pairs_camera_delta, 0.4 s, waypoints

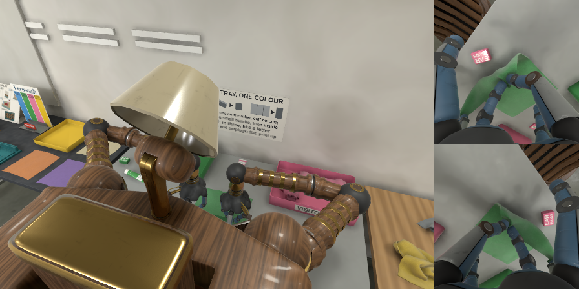R 79 338 1149, 1 80 60, -94 -20 29, 1, tips 0 -7 180, 116 0 177, 0 14 180, -116 0 177. L -107 298 1202, 1 80 60, -94 -21 28, 3, tips 0 12 177, 115 0 177, 3 -10 177, -116 0 177. Base. Camera 1908, -1 -80 -60

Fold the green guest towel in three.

R: position x=-3 y=+19 z=+5 rotation rx=-0.4 ry=-0.2 rz=+0.3 grip=-1 thumb thumb_x=+0 thumb_y=+19 thumb_z=-12 index index_x=+0 index_y=+0 index_z=+0 middle middle_x=+0 middle_y=-26 middle_z=-17 | L: position x=-3 y=+19 z=+5 rotation rx=-0.2 ry=-0.2 rz=+0.3 grip=-3 thumb thumb_x=+0 thumb_y=-13 thumb_z=-8 index index_x=+0 index_y=+0 index_z=+0 middle middle_x=-3 middle_y=+19 middle_z=-12 ring ring_x=-1 ring_y=+0 ring_z=+0 | base forward=+0 left=+0 turn_left=+0.0
